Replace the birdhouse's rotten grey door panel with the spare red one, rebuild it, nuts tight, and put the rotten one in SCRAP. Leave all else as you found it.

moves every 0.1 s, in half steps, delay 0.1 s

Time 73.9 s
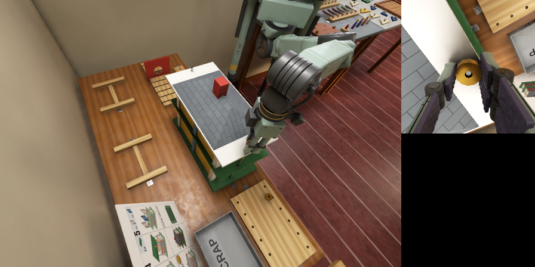C557 R547617314500600500507500400028e608580377

R501500497500480500500
R501500497500540500500
R501500497500588500500
R501500497500608500500
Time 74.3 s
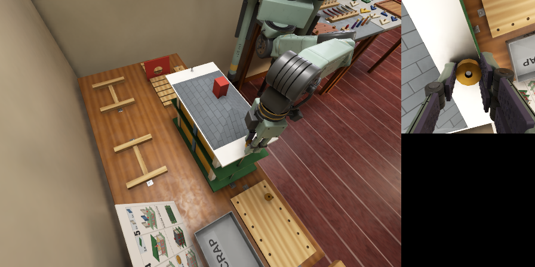C557 R547617314500600500496500400030e607580377

R500500500500614500500
R498500501498614501500
R500500500500610500500
R502500499500610500500
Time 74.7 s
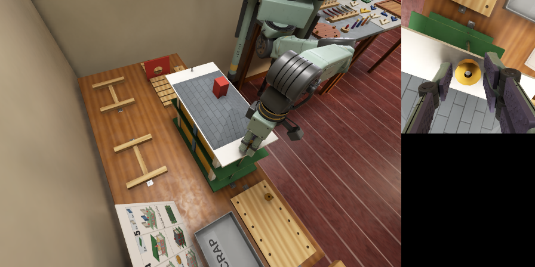C557 R547617314500600500429500429038e608583375

R498500501500612500500
R500500500500610500500
R500500500500612500500
R500500500500610500500
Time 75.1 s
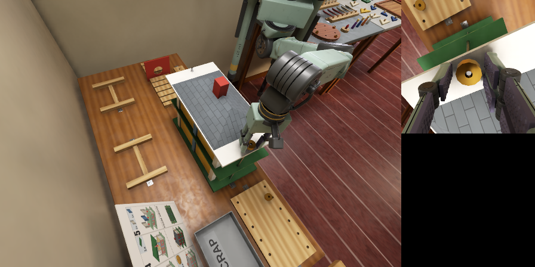C557 R547617314500600500401500516038e608587373

R500502500500610500500
R500500500500610500500
R500500500500610500500
R498500501500608500500
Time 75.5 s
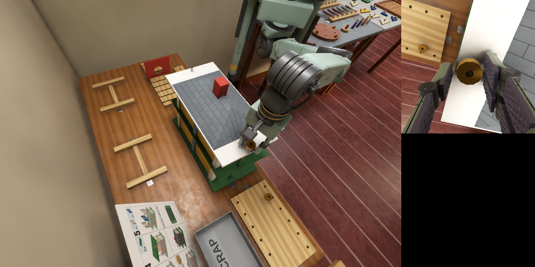C557 R547617314500600500437500577038e608589372

R500500500500610500500
R500500500500610500500
R500500500500610500500
R500500500500610500500
